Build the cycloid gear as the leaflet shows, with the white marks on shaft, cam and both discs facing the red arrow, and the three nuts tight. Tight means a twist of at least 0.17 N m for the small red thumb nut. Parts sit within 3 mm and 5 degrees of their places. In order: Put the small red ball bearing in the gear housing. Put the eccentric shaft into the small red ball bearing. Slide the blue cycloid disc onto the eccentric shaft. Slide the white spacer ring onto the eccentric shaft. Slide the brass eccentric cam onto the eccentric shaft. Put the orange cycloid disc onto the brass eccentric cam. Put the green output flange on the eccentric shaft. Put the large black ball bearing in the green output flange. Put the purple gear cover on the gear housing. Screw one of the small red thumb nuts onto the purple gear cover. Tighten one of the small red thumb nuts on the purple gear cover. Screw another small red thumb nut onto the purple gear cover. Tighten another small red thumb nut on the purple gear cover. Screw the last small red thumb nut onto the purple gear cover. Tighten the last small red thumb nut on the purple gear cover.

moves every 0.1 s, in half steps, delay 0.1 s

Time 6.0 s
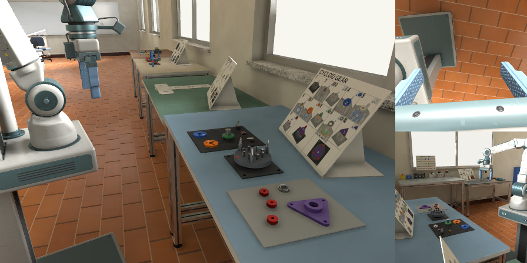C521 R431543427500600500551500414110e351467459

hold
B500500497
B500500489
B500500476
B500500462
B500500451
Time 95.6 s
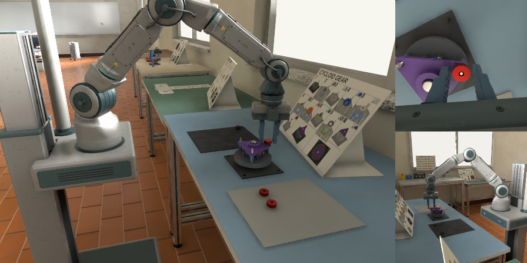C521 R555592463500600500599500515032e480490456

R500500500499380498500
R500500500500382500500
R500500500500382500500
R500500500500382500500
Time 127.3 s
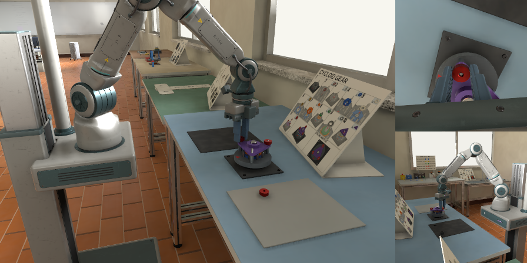C521 R534593469501600501589499545024e466479456

R499500498499618503500
R499500498499618503500
R499500498499620503500
R501500497500620500500
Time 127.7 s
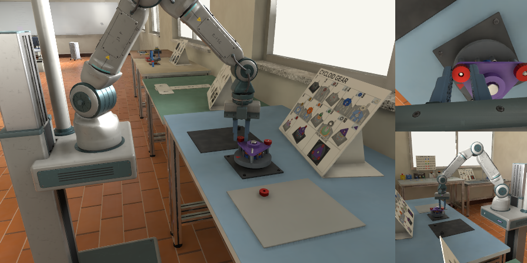C521 R534593469501600501593500464024e466478463

R501498497501618502500
R501498497501618502500e501498525
R501498497501620502500
R501498497500620500500
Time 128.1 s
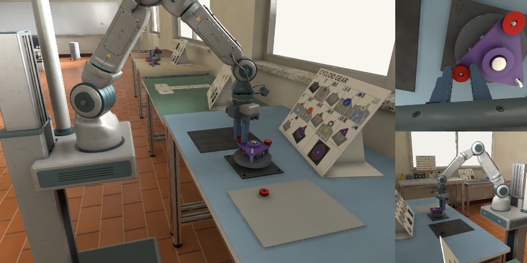C521 R534593469501600501546500411024e466478468

R501498497500620500500
R501498497501618502500
R501498497501618502500
R501498497500620500500
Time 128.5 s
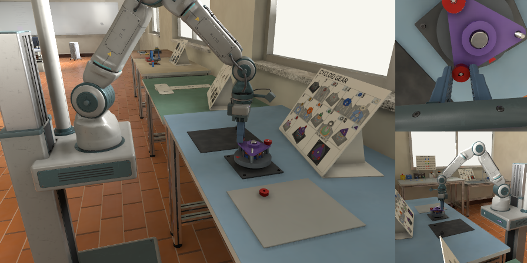C521 R534593469500600501457501410024e467478476

R501498497500620500500
R501498497500620500500
R501498497500618500500
R501498497500620500500
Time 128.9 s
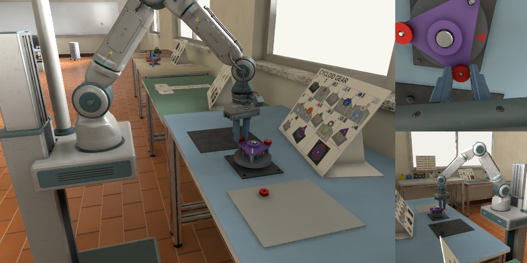C521 R534593469500600501408501462024e467478481

R501498497500620500500
R501498497500620500500
R501498497500618500500
R501496497500618500500
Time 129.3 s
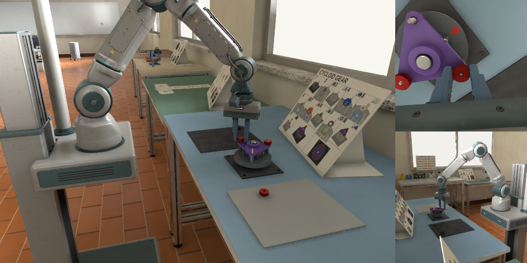C521 R534593469501600501414500552024e468480489

R501496497500618500500
R501496497500620500500
R501496497500620500500e505512535
R501496497500620500500
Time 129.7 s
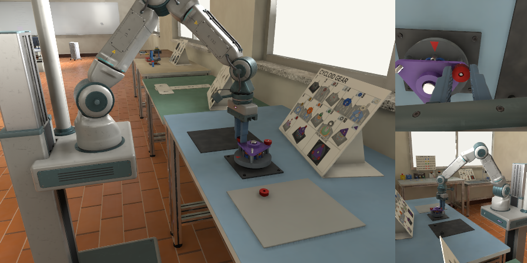C521 R534593469501600501480499598024e469482497

R501496497500594500500
R501496497500550500500
hold
hold
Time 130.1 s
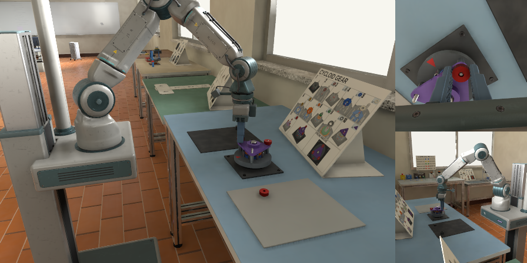C521 R534593469501600501523499597024e469484501

R501496497500498500510
R501496497500498500508
hold
hold
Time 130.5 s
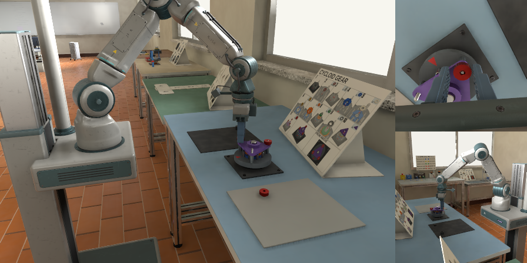C521 R534592468501600501523499597032e469484501

R499500503498492501500
R498500501498454501500
R500500500500412500500
R501500497500386500500
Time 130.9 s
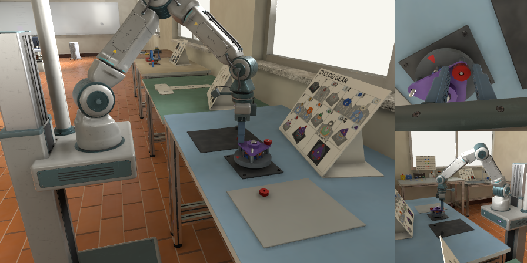C521 R534592468501600500493500600032e469483498

R500500500500382500500
R499500503500380500500
R500500500500380500500
R499500498500382500500
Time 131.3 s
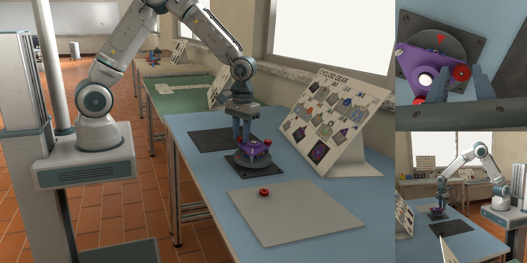C521 R534592468501600501422500562032e468480490

R500500500500382500500
R500500500500382500500
R500500500500380500500
R500500500500380500500
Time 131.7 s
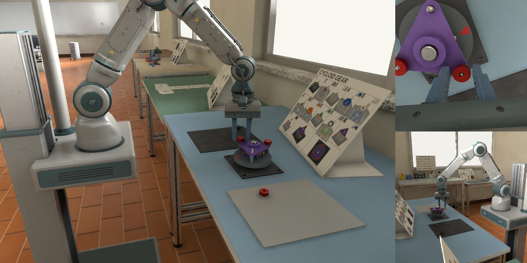C521 R534593468500600501401501485032e468478483

R500500500499382498500
R500500500499382498500
R498500501500382500500
R500500500498380501500
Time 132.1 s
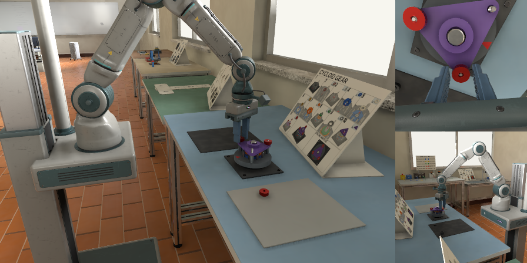C521 R534592469501600501444501417032e467478476

R500500500500380500500
R500500500500380500500
R499500498500382500500
R500500500499382498500
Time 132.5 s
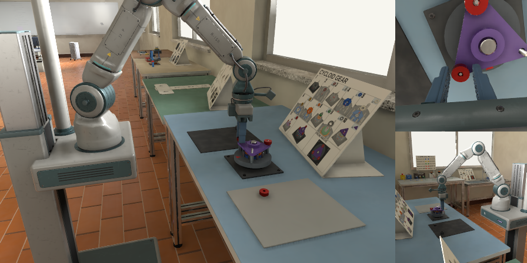C521 R534592468500600501524500403032e467478470

R500500500499382498500
R500500500500380500500
R500500500500380500500
R500500500499382498500
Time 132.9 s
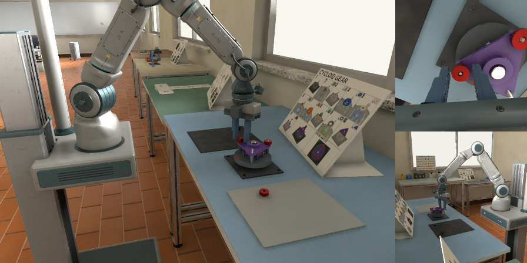C521 R534592468500600501588500452032e467478464

R498500501499382498500
R500500500499382498500
R500500500500380500500
R500500500500380500500
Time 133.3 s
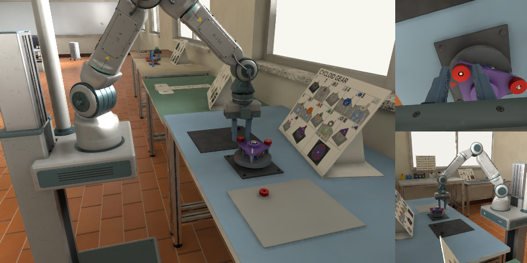C521 R534592468501600500595499532032e466479457

R500500500500382500500
R500500500499382498500
R500500500499382498500
R498500501499380498500
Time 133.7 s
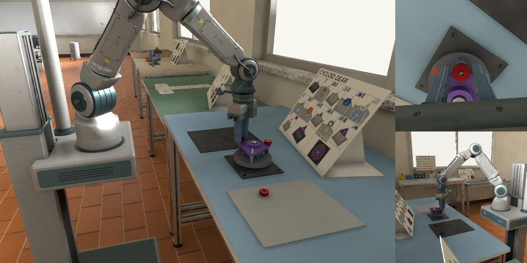C521 R534592468501600500540500592032e466481449

R500500500500388500500
R500500500500428500500
R500500500500470500500
R500500500
